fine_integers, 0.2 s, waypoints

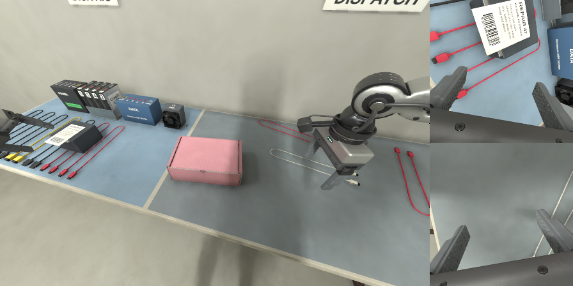R 358 -271 151, 0 0 -100, 100 0 0, 90. L 482 566 151, 57 -17 -81, 55 -66 52, 89. Base. Head 0 45. Camera 121 0 483, 71 0 -71, 0 -100 0
35831,-27106,15072,22246,22169,55,8958,48174,56616,15098,24592,10203,6740,8858,0,0,0,-18,7831

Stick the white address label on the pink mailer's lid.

35846,-27104,15066,22247,22169,46,8958,48500,62016,15111,21856,13082,6406,9058,-15,-2,-2,-27,7826
